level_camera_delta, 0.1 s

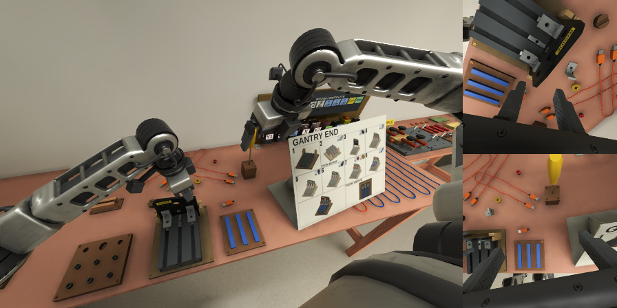R 88 234 334, -15 93 34, 91 0 40, 110. L -134 373 277, 4 99 16, -52 -12 85, 42. Base. Camera 545, 0 64 77, 100 0 0

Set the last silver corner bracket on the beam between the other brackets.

R500500500 L496499510497454491500 B500500500
